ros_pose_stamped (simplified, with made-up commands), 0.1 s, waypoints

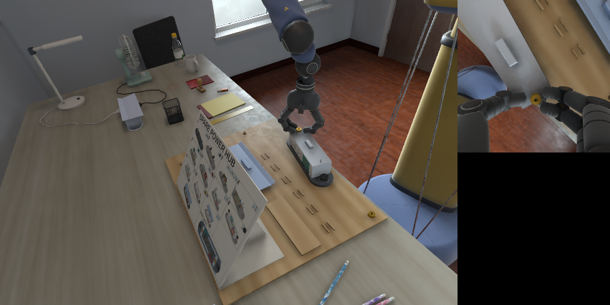R 538 -330 80, 3 -5 -100, 50 -87 6, 24, tips 0 -24 159, 15 23 160, -15 22 160. Camera 1191 188 707, -41 -64 -65, -77 62 -13
pose: {position: {x: 0.5376, y: -0.3299, z: 0.0800}, orientation: {x: 0.966, y: 0.258, z: 0.010, w: 0.026}}
gripper: {position: 0.0236}
thumb: {thumb_x: 0.0000, thumb_y: -0.0237, thumb_z: 0.1589}
index: {index_x: 0.0152, index_y: 0.0227, index_z: 0.1601}
middle: {middle_x: -0.0152, middle_y: 0.0221, middle_z: 0.1600}

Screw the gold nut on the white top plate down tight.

pose: {position: {x: 0.5380, y: -0.3303, z: 0.0805}, orientation: {x: 0.967, y: 0.255, z: 0.010, w: 0.026}}
gripper: {position: 0.0122}
thumb: {thumb_x: 0.0000, thumb_y: -0.0187, thumb_z: 0.1588}
index: {index_x: 0.0152, index_y: 0.0162, index_z: 0.1601}
middle: {middle_x: -0.0152, middle_y: 0.0157, middle_z: 0.1601}
